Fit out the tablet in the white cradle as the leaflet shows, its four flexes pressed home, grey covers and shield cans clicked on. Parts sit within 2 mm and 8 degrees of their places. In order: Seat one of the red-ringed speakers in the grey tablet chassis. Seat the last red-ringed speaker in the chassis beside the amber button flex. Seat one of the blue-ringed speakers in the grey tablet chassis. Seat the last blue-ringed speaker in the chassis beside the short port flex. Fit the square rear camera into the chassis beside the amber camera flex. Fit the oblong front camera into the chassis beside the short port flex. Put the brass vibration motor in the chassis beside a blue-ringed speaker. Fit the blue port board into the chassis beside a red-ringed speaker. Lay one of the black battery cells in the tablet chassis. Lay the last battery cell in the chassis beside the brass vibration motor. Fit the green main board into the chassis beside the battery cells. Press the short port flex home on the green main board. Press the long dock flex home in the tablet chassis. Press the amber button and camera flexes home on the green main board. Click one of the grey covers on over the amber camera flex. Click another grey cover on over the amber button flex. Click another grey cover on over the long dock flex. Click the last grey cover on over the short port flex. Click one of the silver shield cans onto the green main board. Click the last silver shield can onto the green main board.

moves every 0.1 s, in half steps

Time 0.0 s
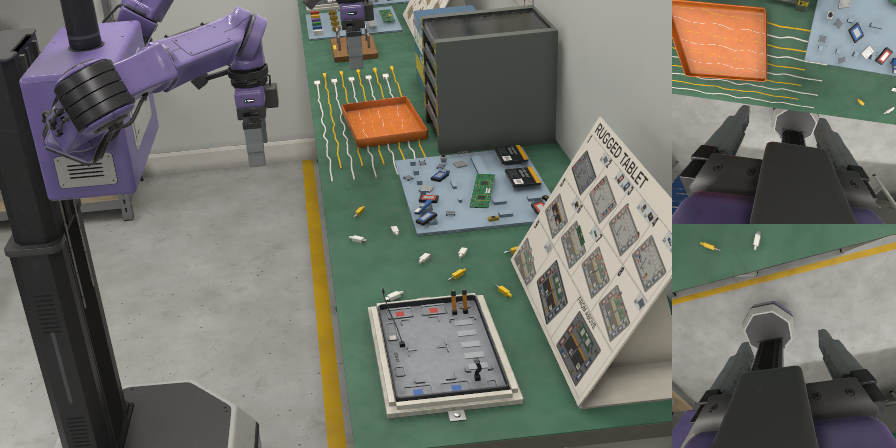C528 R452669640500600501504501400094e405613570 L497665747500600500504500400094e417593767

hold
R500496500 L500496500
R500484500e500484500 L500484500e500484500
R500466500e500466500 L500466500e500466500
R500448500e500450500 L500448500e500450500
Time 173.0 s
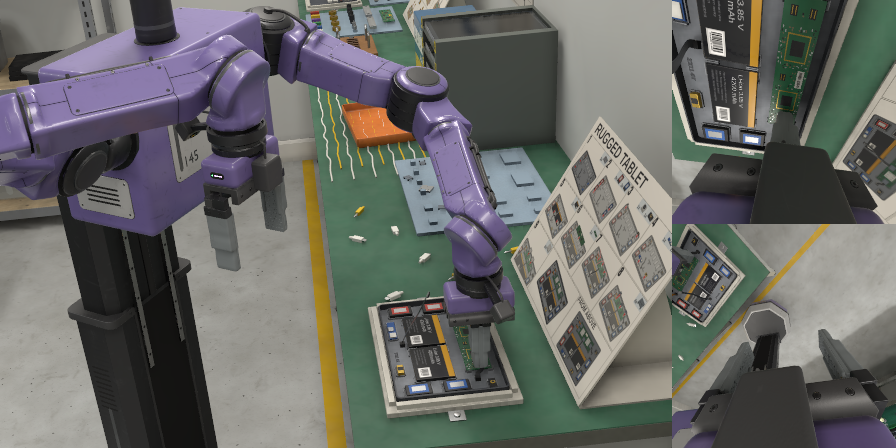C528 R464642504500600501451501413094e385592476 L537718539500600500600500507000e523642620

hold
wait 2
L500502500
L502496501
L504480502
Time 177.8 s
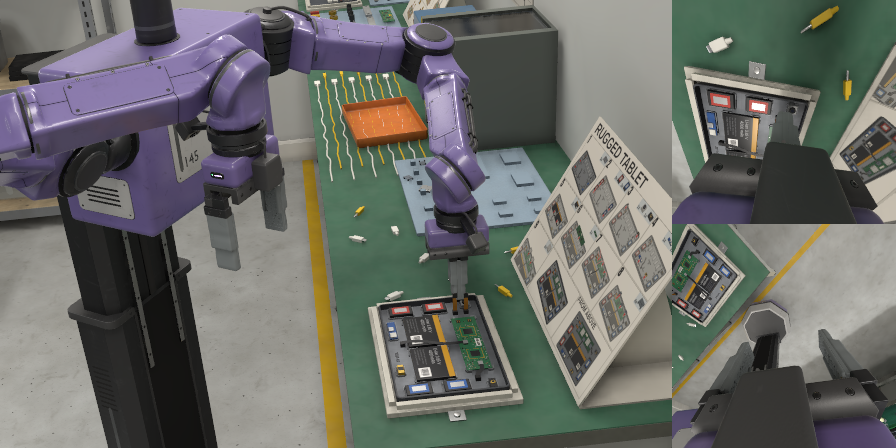C528 R464642504500600501451501413094e385592476 L534714578500600500600500507000e530636661

L502524438
L502516444
L503512458
L502512475
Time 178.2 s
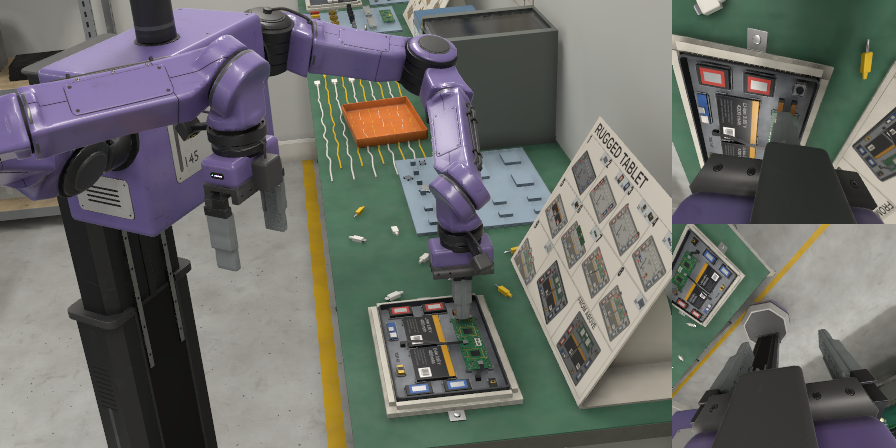C528 R464643504500600500451500413094e385592476 L534716570500600500600500507000e530638651

L502512490
L501514498
L500514500
L500514500
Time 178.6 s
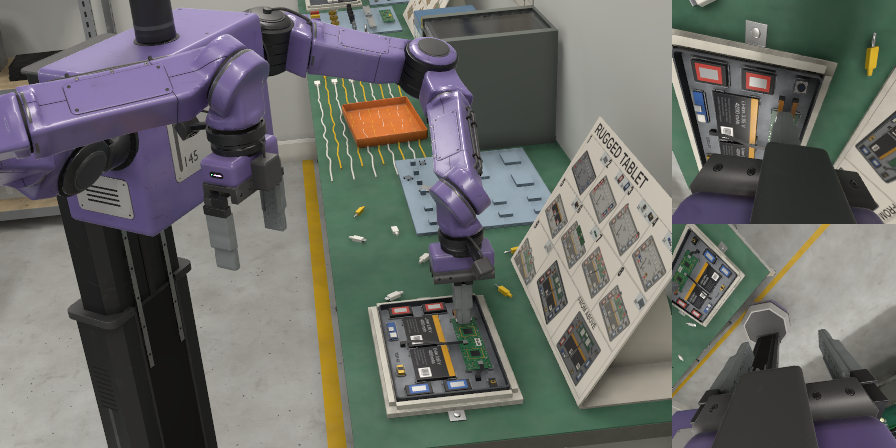C528 R464642504500600500451500413094e385592476 L534718569500600500600500507000e530639649

hold
hold
L500504500
L500496500
L500478496e501496503
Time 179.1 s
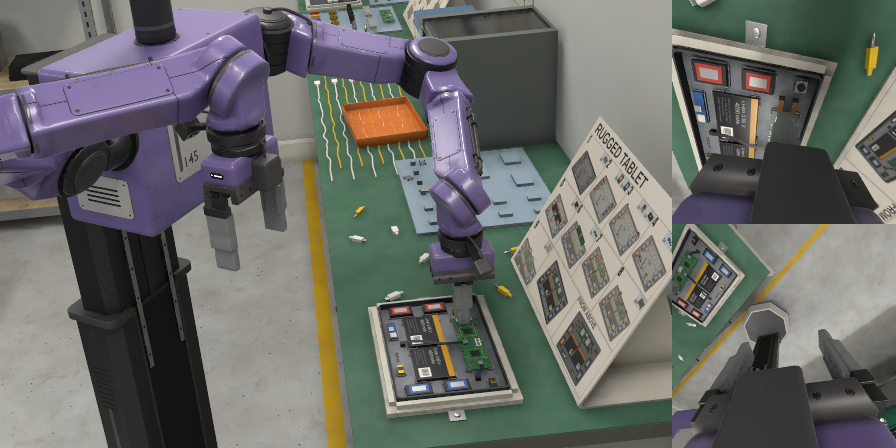C528 R464643504500600501451501413094e385592476 L534718569500600500600500507000e530639649

L500458500
L501440533499492497500
L503436575498484495528
L503448621496476494500
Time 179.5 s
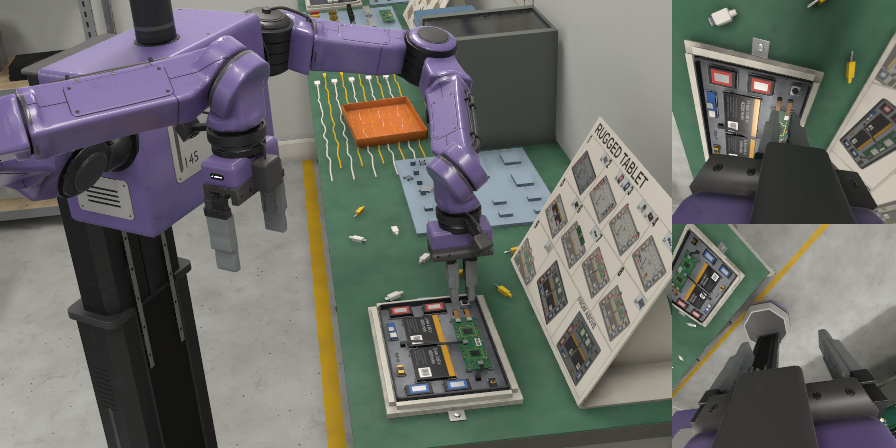C528 R464643504500600501451501413094e385592476 L534709575502600499599498512027e530636655

L504468649496470494500
L505484665495468491500
L504496666495466491500
L502500666495466491500
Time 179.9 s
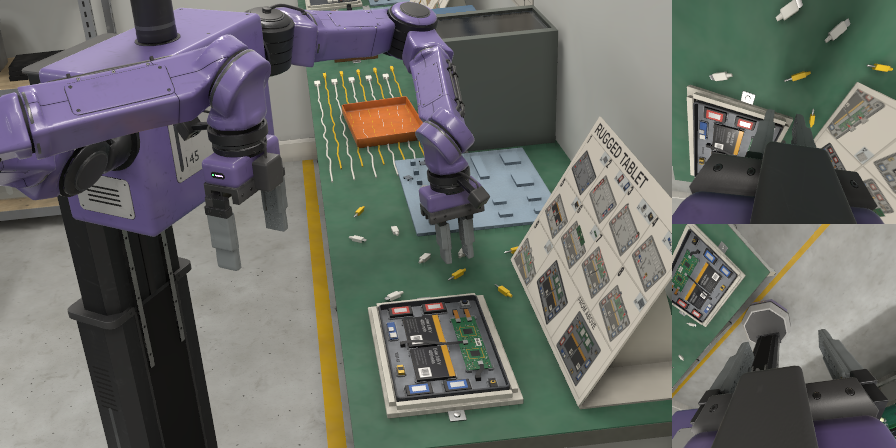C528 R464642504500600501451501413094e385592476 L535706601507600496595494530028e524631681

L500500665494466493500
L502500666494468493500
L502500666494468493500
L503500664492468492500
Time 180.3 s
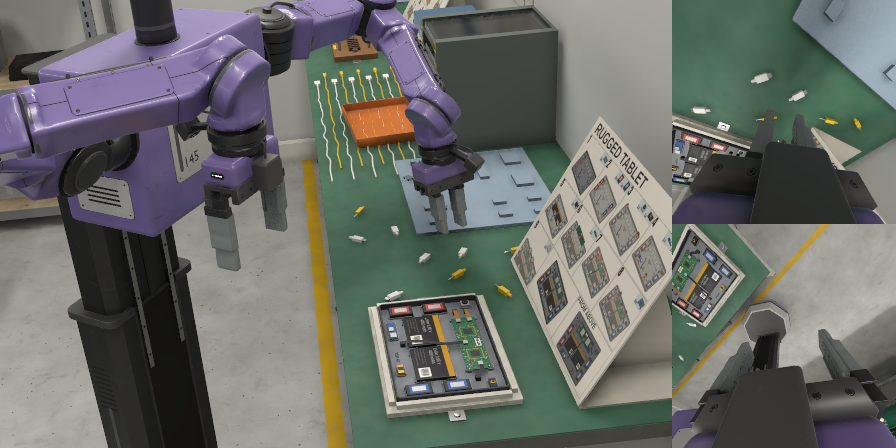C528 R464642504500600501451501413094e385592476 L536706628512599494588492547028e506625704

L503502664492466492500e354450590
L503500664492466492500e352442572
L503500664492468494500
L505500665492468494500
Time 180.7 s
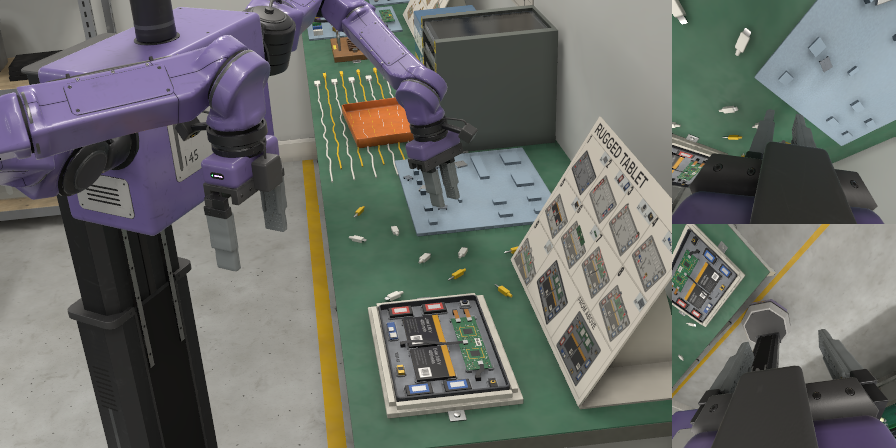C528 R464643504500600501451501413094e385592476 L536706655517598492577492563028e482617718

L505498663490468494500
L505500665490468494500
L505500665490468494500
L505500665490468494500
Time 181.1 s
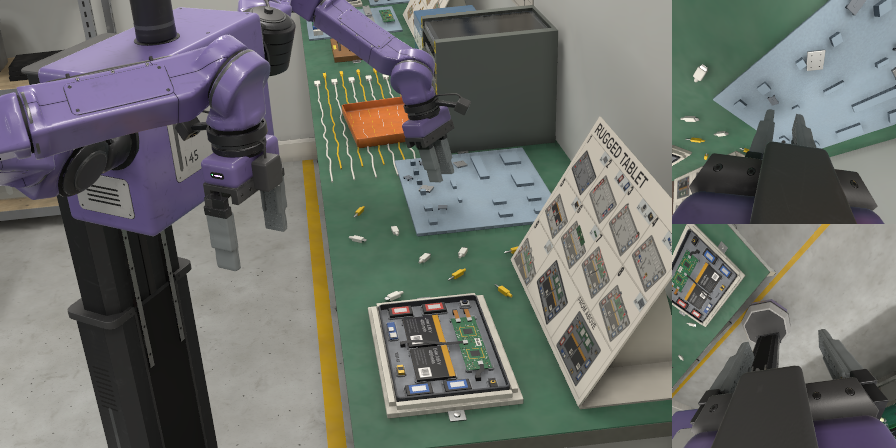C528 R464642504500600501451501413094e385592476 L537706682523597489564493576028e461612721

L505500665488468493500e424494496
L504500666488468493500
L505502665488468493500
L506508646489472495500
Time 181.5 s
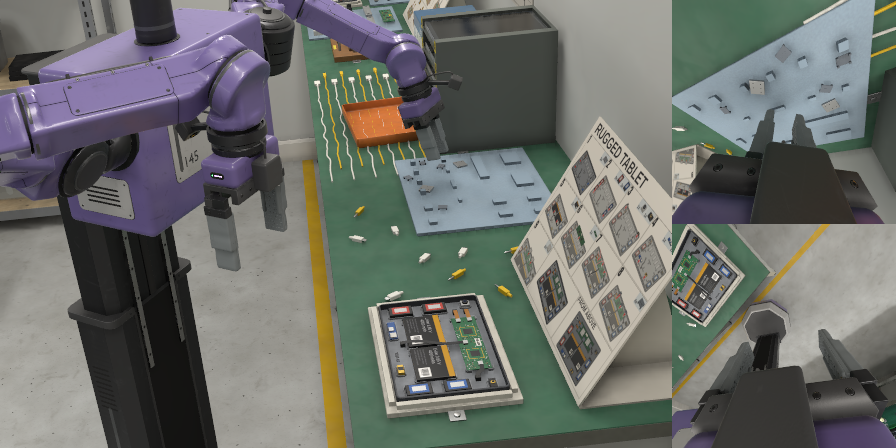C528 R464642504500600501451501413094e385592476 L537706709528595487549497587028e449612720

L508514620491476496500
L509522582493484497500
L510524548496490498500
L507520520
